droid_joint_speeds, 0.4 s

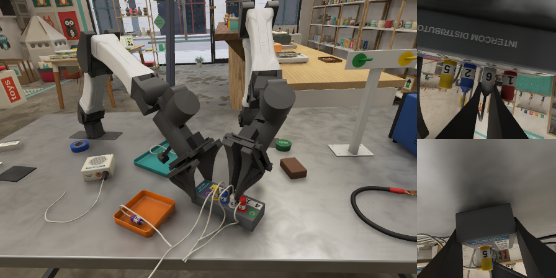R joints 57 42 75 22 85 -5, 359 182 828, 28 59 -76, -90 44 1, 60. L joints -8 -10 144 -5 56 -24, 408 269 862, 71 -47 -53, 54 84 -1, 13. Camera 787 292 1188, -87 -17 -46, -17 98 -4

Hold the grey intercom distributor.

[0.00, 0.00, 0.00, 0.00, 0.00, 0.00, 0.00, 0.00, 0.00, 0.00, 0.00, -0.01, 0.01, 0.63]
